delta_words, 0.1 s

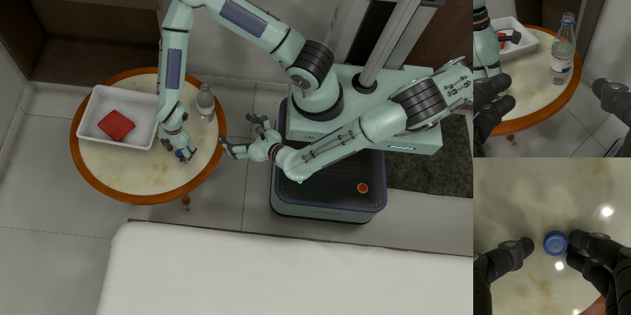R -161 1356 662, 0 100 0, 87 0 -50, 40, tips 0 -33 177, 15 29 178, -15 29 178. L 54 1182 659, -60 47 65, 69 -13 72, 97, tips 0 61 177, 15 -59 178, -15 -59 178. Camera 1892, 4 90 43, 100 -4 0

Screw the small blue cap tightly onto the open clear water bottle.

R right 2 down 1 away 3 tipaway 0 close 1t500502501i500499501m500499501 L right 0 open 1t500501500i500499500m500499500
